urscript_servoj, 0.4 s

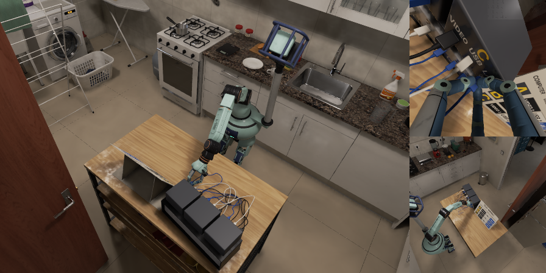R joints -18 41 75 137 -24 -61, 728 174 161, 66 -5 -75, 28 -91 31, 8, tips 0 -14 145, 6 3 142, -13 8 146. Torso joints 291. Base. Camera 1478 800 1574, -56 -41 -72, -64 76 6
servoj([-0.3149, 0.7146, 1.3121, 2.3827, -0.4160, -1.0657])
rq_move(241)
set_thumb([0.000, -0.014, 0.145])
set_index([0.006, 0.003, 0.142])
set_middle([-0.013, 0.008, 0.146])
set_torso([0.291])
set_base([0.000, 0.000, 0.0000])

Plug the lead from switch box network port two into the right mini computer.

servoj([-0.3047, 0.7531, 1.2493, 2.4340, -0.4290, -1.1263])
rq_move(255)
set_thumb([-0.001, 0.002, 0.137])
set_index([-0.003, -0.002, 0.136])
set_middle([0.005, -0.006, 0.133])
set_base([0.000, 0.000, -0.0003])
